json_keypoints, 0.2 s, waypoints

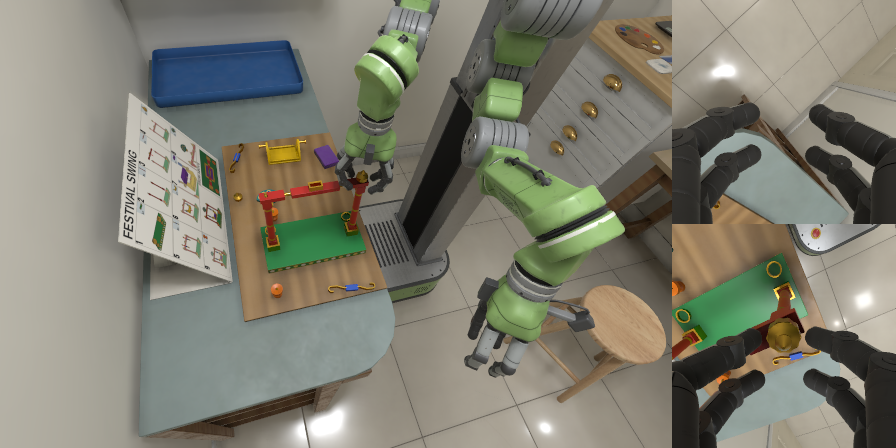R 361 247 264, 1 0 -100, -91 41 -1, 31, tips 18 -23 147, 18 24 146, -18 23 146, -18 -24 146. L 280 626 274, 14 31 -94, 63 70 33, 36, tips 18 26 147, 18 -26 146, -18 -26 146, -18 26 146. Base. Camera 579 673 813, -21 -51 -84, -96 27 8
{"right": {"points": [360.4, 246.8, 384.5, 384.6, 236.4, 264.6, 337.7, 257.3, 264.4], "thumb": [18.2, -23.5, 146.8], "index": [18.4, 23.8, 146.4], "middle": [-18.4, 23.1, 146.1], "ring": [-18.4, -23.7, 146.4]}, "left": {"points": [263.3, 589.1, 387.1, 297.9, 646.0, 283.5, 262.8, 606.8, 265.2], "thumb": [18.4, 25.8, 146.6], "index": [18.4, -26.0, 146.4], "middle": [-18.4, -25.9, 146.5], "ring": [-18.4, 25.8, 146.4]}, "base": [0.0, 0.0, 0.000]}

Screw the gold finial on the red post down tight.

{"right": {"points": [352.3, 248.1, 383.7, 378.4, 250.2, 263.8, 327.3, 246.5, 263.6], "thumb": [18.2, -23.4, 146.8], "index": [18.4, 23.7, 146.5], "middle": [-18.4, 22.6, 146.1], "ring": [-18.4, -23.2, 146.3]}, "left": {"points": [263.3, 589.2, 387.2, 298.2, 646.3, 283.7, 262.6, 606.7, 265.2], "thumb": [18.4, 25.7, 146.6], "index": [18.4, -26.9, 146.3], "middle": [-18.4, -25.5, 146.5], "ring": [-18.4, 25.5, 146.5]}, "base": [0.0, -0.1, 0.000]}
